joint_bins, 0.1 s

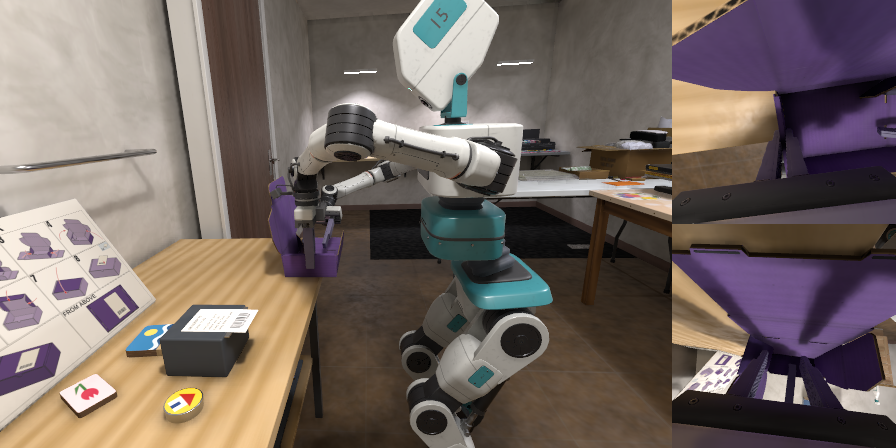R joints 58 57 -76 98 134 -43 103, 473 -85 837, 11 89 -44, -99 13 0, 58. L joints 109 25 -115 98 106 -72 67, 456 100 842, 0 0 -100, 0 -100 0, 8. Torso joints 281. Base. Camera 295 1005 1206, 9 -96 -27, -100 -8 -4

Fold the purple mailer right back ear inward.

130 124 127 124 126 129 131 116 128 128 128 128 128 128 128 0 128 128 128 128
